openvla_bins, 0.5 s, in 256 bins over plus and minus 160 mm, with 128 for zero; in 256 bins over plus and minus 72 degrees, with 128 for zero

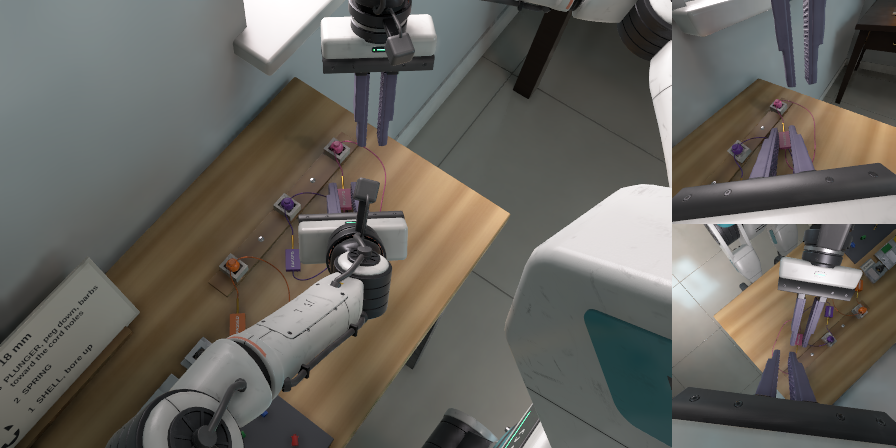R 47 -118 939, -1 64 77, -100 4 -5, 16. L 11 -43 999, -6 -42 91, 100 -4 5, 19. Base. Camera 907, 2 -43 -90

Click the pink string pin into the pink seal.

128 128 128 128 128 128 111 128 129 131 128 128 128 72 128 128 128
